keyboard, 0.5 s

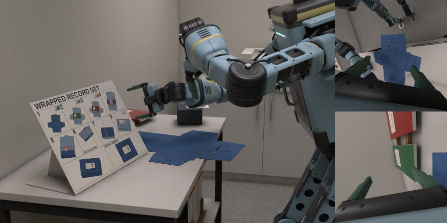R -145 432 1874, -85 30 44, 27 96 -13, 110. L 121 289 1512, 22 88 42, -60 46 -66, 110. Base. Camera 564, 0 24 97, 100 1 0

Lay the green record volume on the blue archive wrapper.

R> a11 f46 s1 e2
